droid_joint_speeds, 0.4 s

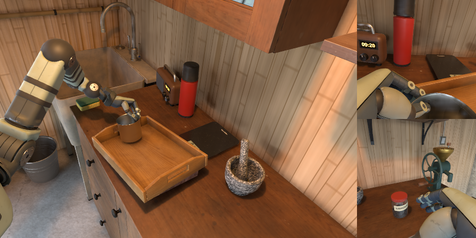R joints 146 52 67 119 40 -3 11, 492 -80 263, 14 75 -65, 99 -10 9, 81, tips 13 -10 103, 18 89 104, 3 90 105, -11 90 102. L joints 161 37 -90 111 -76 1 15, 321 566 96, 67 -45 -59, -52 -85 6, 0, tips 13 -32 104, 21 -41 105, 4 -42 105, -11 -39 102. Torso joints 608. Camera 587 -186 705, -10 79 -61, 98 19 8

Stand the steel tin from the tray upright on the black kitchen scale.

[0.00, -0.01, 0.00, 0.00, 0.00, 0.00, 0.00, 0.00, 0.000, 0.000, 0.000, 0.000, 0.000, 0.000, 0.000, 0.000, 0.000, 0.000, 0.000, 0.000, 0.01, -0.52, 0.02, -0.03, 0.09, -0.12, 0.55, 1.00, 0.000, 0.000, 0.000, 0.002, 0.003, -0.003, 0.000, 0.000, 0.000, 0.000, 0.000, 0.000, 0.000]
